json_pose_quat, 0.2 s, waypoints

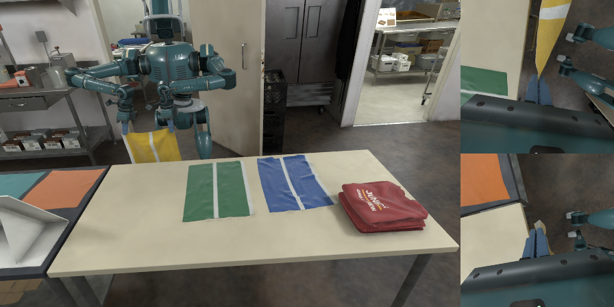R 418 -211 955, 0 -26 -97, -100 1 0, 2. L 417 20 952, 0 1 -100, -100 1 0, 2. Base. Camera 1582 293 1524, -85 1 -53, 4 100 -5
{"right": {"position": [0.418, -0.211, 0.955], "rotation": [0.092, 0.698, -0.705, 0.091], "gripper": 0.002}, "left": {"position": [0.417, 0.020, 0.952], "rotation": [0.002, -0.704, 0.710, 0.004], "gripper": 0.002}, "base": [0.000, 0.000, 0.000]}

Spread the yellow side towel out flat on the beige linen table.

{"right": {"position": [0.436, -0.212, 0.930], "rotation": [0.090, 0.698, -0.705, 0.092], "gripper": 0.000}, "left": {"position": [0.435, 0.020, 0.926], "rotation": [0.003, -0.704, 0.710, 0.002], "gripper": 0.000}}
